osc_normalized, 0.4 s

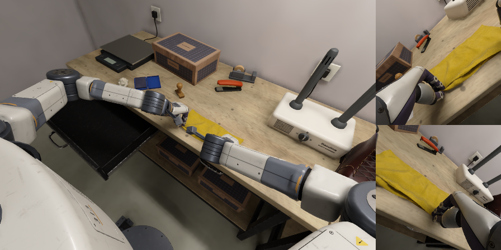R 536 -94 917, 6 -1 -100, 100 -7 6, 0, tips 15 40 126, 24 49 125, 7 49 127, -10 41 66, -22 39 59. L 554 127 917, 6 0 -100, -99 12 -6, 0, tips 15 -39 125, 24 -52 126, 6 -52 126, -10 -40 66, -21 -39 60. Base. Camera 166 -186 1510, 52 37 -77, 61 -79 3

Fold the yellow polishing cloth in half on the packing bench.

[0.000, 0.000, 0.000, 0.000, 0.000, 0.000, 1.00, 0.006, 0.050, -0.024, -0.014, -0.031, -0.009, -0.005, -0.026, -0.018, 0.001, 0.000, -0.015, 0.004, 0.003, -0.010, -0.005, -0.002, -0.001, 0.000, 0.000, 0.000, 0.99, -0.001, -0.035, -0.012, 0.001, 0.017, -0.013, 0.002, 0.024, -0.011, 0.000, 0.000, 0.000, 0.000, 0.000, 0.000, 0.000, 0.000, 0.000]
